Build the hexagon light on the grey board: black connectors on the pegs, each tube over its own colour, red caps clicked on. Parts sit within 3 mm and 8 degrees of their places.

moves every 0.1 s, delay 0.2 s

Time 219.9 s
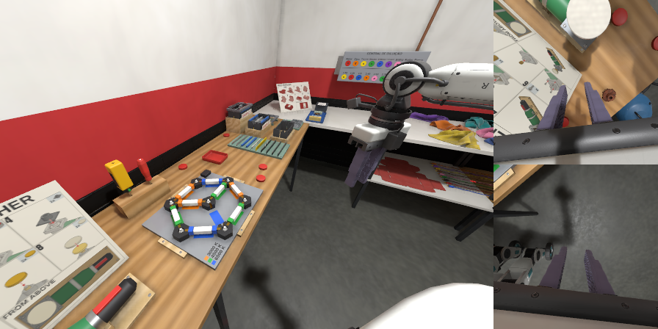C534 R577573343500600500593500536035e619505284 L359580232500600500541500409035e379534160 E474534

B500500461
R499500500 B500500466
B500500470
B500500474
R500500500500499500500 B500500479
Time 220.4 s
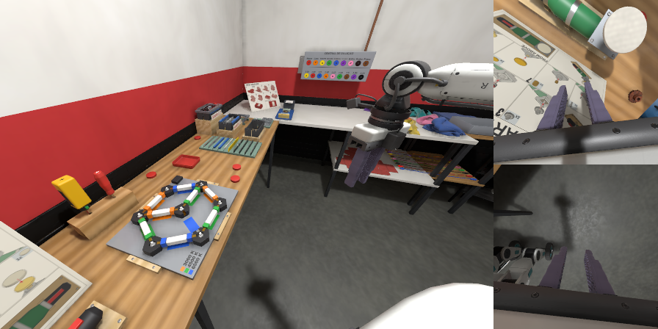C534 R577573343500600500593500536035e620505283 L359580231500600500541500409035e379534161 E474534

B500500484
R499500501 L500500499 B500500488
B500500492
R500500500
hold
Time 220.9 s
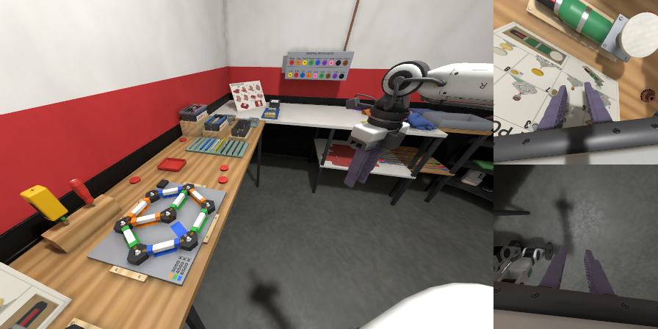C534 R577573344500600500593500537035e620505282 L359580231500600500541500409035e379534162 E474534

hold
hold
hold
L496500483503494500521
L491499465505489500500
L489498454507486500500
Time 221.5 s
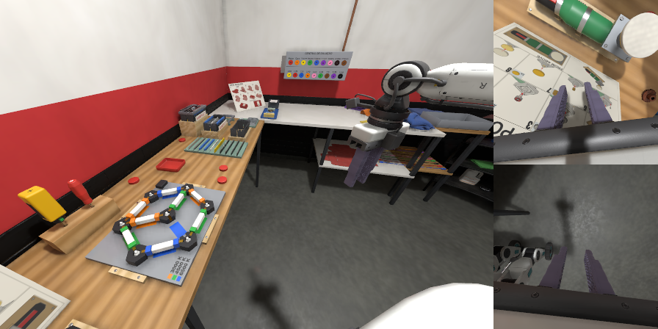C534 R577573343500600500593500537035e620505282 L359580231500600500541500409035e379534162 E474534

L488498450508484500500
L488498449508483499500e537506461
L487499449508484498500e535509470
L485500451508484498500e530508477
L484501455507483497500e526507482
